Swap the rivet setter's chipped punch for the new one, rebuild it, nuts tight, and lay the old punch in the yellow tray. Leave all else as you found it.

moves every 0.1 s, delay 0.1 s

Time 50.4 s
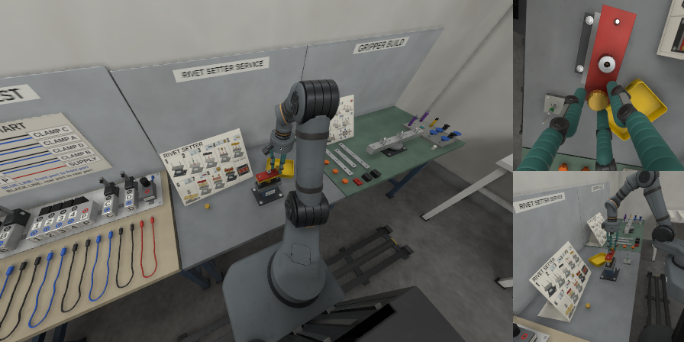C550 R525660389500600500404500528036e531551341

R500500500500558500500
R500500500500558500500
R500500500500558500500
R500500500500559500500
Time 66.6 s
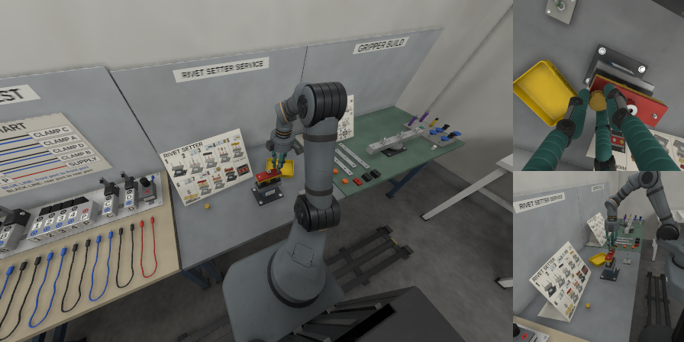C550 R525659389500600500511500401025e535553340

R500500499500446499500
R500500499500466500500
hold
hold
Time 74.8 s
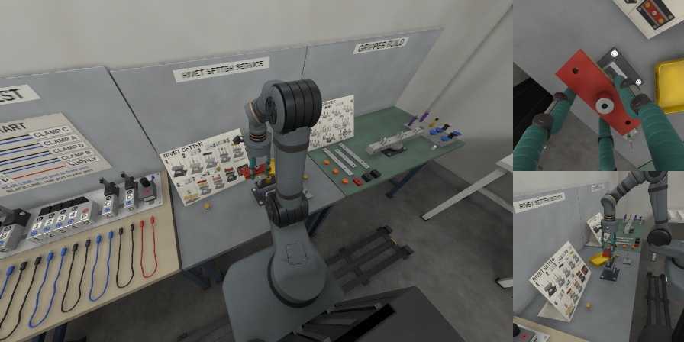C550 R498651372501600500460500592060e516546325

R457516476
R456518477
R458521478
R465529481
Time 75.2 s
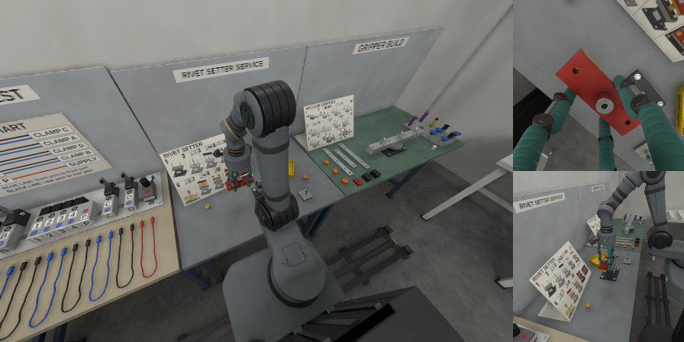C550 R478660362501600500460500592060e503546325

R473538485
R484545492
R494548498
R500548500
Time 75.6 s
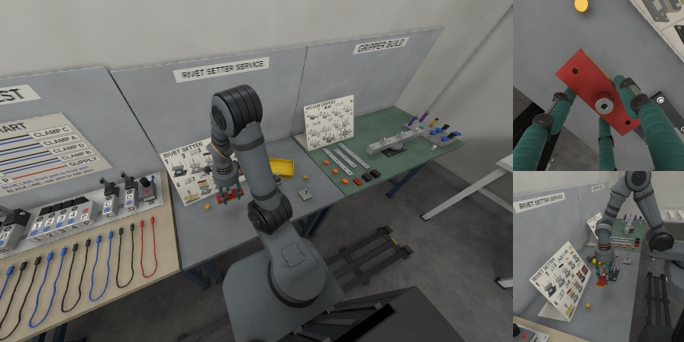C550 R469675357501600500460501592060e488552332

R501544500
R501538501
R501532501
R501524500
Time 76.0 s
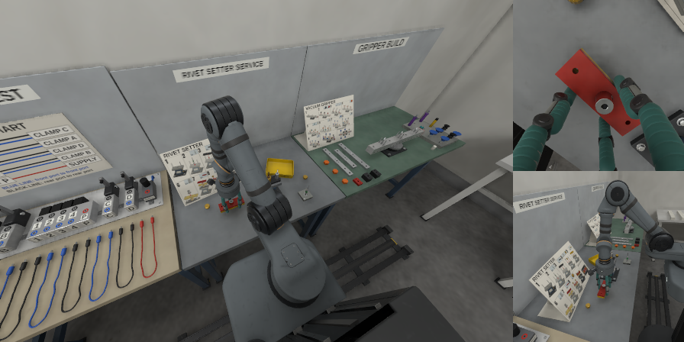C550 R468697357500600500460501592060e476564346

R501516500
R501511500
R500509500501500500516
R500505500
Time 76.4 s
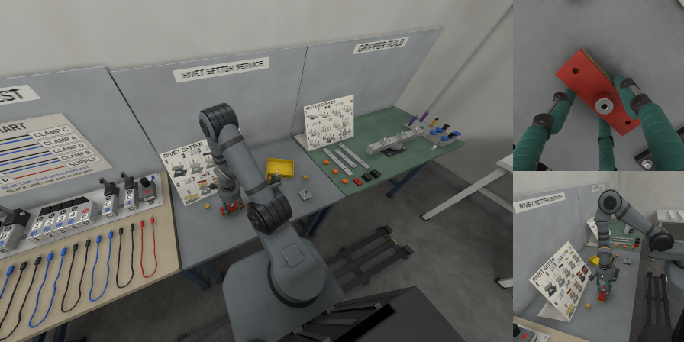C550 R468704357500600500460500592060e472572352

R500501500500500500500
hold
hold
hold
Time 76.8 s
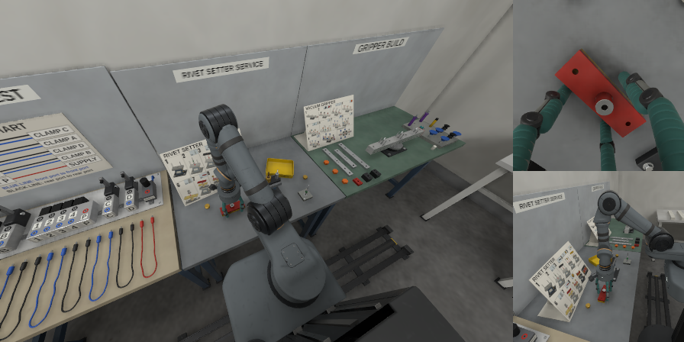C550 R468706357500600500460500592076e471573352

R501491500
R500481500
R500472500
R500465500500500500460
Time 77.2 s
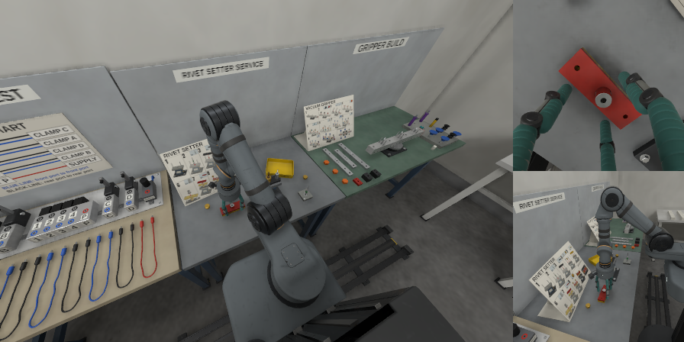C550 R468700357500600500460500592076e473569350

R500460500500500500460
R502456500500500500460
R506453502499500499462e533474470
R511453507499500499500
